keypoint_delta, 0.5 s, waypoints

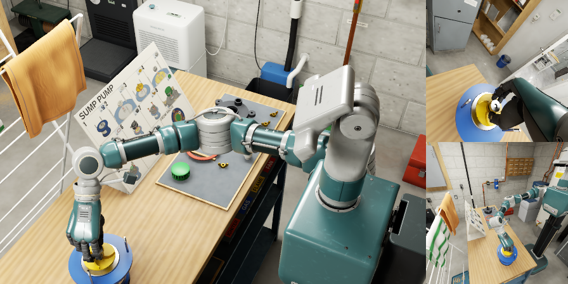R -295 1047 705, 1 100 0, -8 0 -100, 25, tips 15 27 124, 24 66 126, 6 67 125, -10 40 66, -21 39 59. Base. Camera 1194, -1 70 72, 100 1 0

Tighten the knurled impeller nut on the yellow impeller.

R500500499498501480501501519t501517495i498489496m500491497r500500497l500500498 B500500500
